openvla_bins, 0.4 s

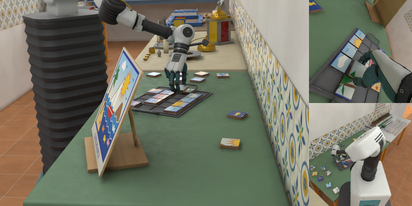R 106 -68 1798, 10 90 41, -49 41 -77, 51, tips 15 12 124, 24 78 125, 6 79 125, -10 43 56, -22 42 51. Base. Camera 1341, -4 -95 -31

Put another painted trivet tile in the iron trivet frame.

129 141 128 130 135 130 97 128 128 128 128 128 128 128 128 128 128 128 128 128 128 128 128 128 128
